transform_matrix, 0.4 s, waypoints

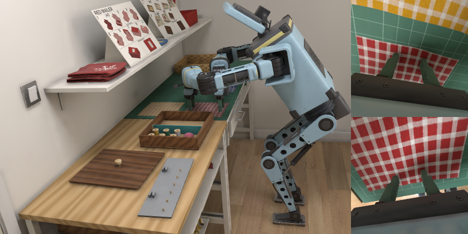R 379 135 15, 0 1 -100, 0 -100 -1, 50. L 559 130 14, 0 0 -100, 0 -100 0, 50. Base. Camera -51 2012 749, 33 -87 -37, -94 -31 -11
right matrix: 1.000 0.004 0.003 0.379 0.004 -1.000 0.010 0.135 0.003 -0.010 -1.000 0.015; gripper: 0.050
left matrix: 1.000 -0.004 0.003 0.559 -0.004 -1.000 -0.004 0.130 0.003 0.004 -1.000 0.014; gripper: 0.050
base: 0.000 0.000 0.000

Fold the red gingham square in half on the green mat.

right matrix: 1.000 0.002 0.007 0.378 0.002 -1.000 0.004 0.135 0.007 -0.004 -1.000 0.010
left matrix: 1.000 -0.001 0.003 0.559 -0.001 -1.000 -0.010 0.130 0.003 0.010 -1.000 0.010
base: 0.000 0.001 0.001
